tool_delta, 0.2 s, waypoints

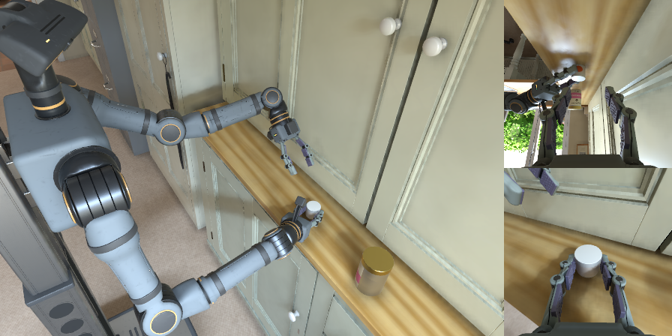R 184 815 746, 52 33 79, 83 0 -55, 41. L 154 719 854, 42 71 -57, 80 0 59, 61. Camera 838, 0 65 76, 100 0 0

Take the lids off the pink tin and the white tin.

R524488503497500501489 L499502500
